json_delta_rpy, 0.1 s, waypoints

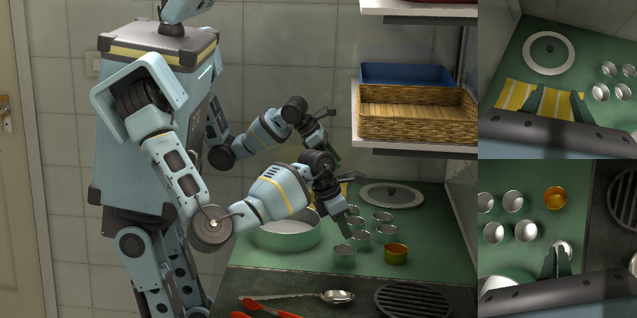R 499 -175 84, 40 13 -91, 31 -95 0, 5. L 467 226 127, 65 -2 -76, -3 -100 -1, 50. Base. Camera 447 -1651 811, -14 93 -34, 99 15 0

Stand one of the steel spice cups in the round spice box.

{"right": {"position": {"x": 0.5, "y": 0.1, "z": -17.9}, "rotation": {"roll": -1.5, "pitch": 3.7, "yaw": 0.0}, "grip": 0.07}, "left": {"position": {"x": 0.6, "y": 9.3, "z": 0.0}, "rotation": {"roll": 0.0, "pitch": 0.0, "yaw": 1.6}}, "base": {"forward": -0.1, "left": 0.0, "turn_left": 0.0}}
